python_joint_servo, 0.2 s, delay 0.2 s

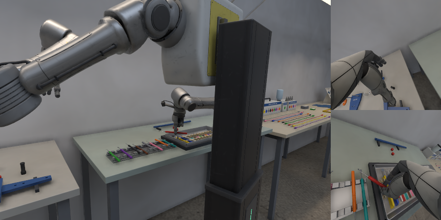R joints 5 44 -68 136 -5 -114 128, 327 -240 927, -4 11 -99, 55 -83 -11, 0, tips 17 40 134, 17 62 136, 7 47 73, -11 45 64. L joints 13 57 -11 143 41 -95 51, 500 337 1175, 0 0 -100, -100 0 0, 104, tips 9 10 133, 25 -112 135, 6 -113 135, -11 -113 131. Torso joints 921. Base. Camera -341 658 1261, 63 -75 -18, -77 -64 2
right.servo_j([0.095, 0.776, -1.191, 2.369, -0.086, -1.985, 2.232])
right.gripper.move(0.000)
right.move_thumb(0.017, 0.040, 0.134)
right.move_index(0.017, 0.062, 0.136)
right.move_middle(0.007, 0.047, 0.073)
right.move_ring(-0.011, 0.045, 0.064)
left.servo_j([0.224, 0.999, -0.193, 2.496, 0.713, -1.652, 0.882])
left.gripper.move(0.104)
left.move_thumb(0.009, 0.010, 0.133)
left.move_index(0.025, -0.112, 0.135)
left.move_middle(0.006, -0.113, 0.135)
left.move_ring(-0.011, -0.113, 0.131)
torso.move(0.921)
base.move(0.000, 0.000, 0.000)

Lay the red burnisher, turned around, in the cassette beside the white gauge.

right.servo_j([-0.267, 0.434, -0.667, 2.293, -0.357, -2.011, 1.918])
right.move_thumb(0.018, 0.046, 0.133)
right.move_index(0.018, 0.056, 0.134)
right.move_ring(-0.011, 0.044, 0.065)
left.servo_j([0.227, 0.999, -0.195, 2.495, 0.714, -1.654, 0.883])
